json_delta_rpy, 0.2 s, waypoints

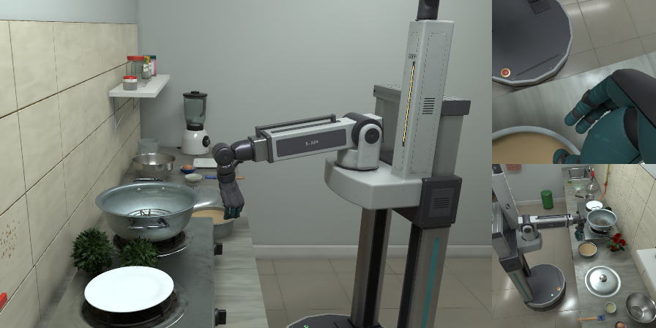R 509 -61 119, 10 -58 -81, -42 71 -56, 28, tips 15 26 122, 21 69 123, 4 70 123, -12 70 119, -28 72 108. Base. Camera 920 1499 756, -27 -92 -28, -96 28 3

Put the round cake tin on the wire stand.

{"arm": {"position": {"x": 1.6, "y": -3.2, "z": -20.8}, "rotation": {"roll": 0.0, "pitch": -0.1, "yaw": 0.5}, "grip": 0.32, "thumb": {"thumb_x": 0.4, "thumb_y": -1.1, "thumb_z": 0.4}, "index": {"index_x": 0.0, "index_y": 0.3, "index_z": -0.1}, "middle": {"middle_x": 0.0, "middle_y": 0.5, "middle_z": 0.0}, "ring": {"ring_x": 0.0, "ring_y": -0.1, "ring_z": 0.0}, "little": {"little_x": 0.1, "little_y": -0.1, "little_z": 0.0}}, "base": {"forward": 0.1, "left": -0.1, "turn_left": 0.0}}
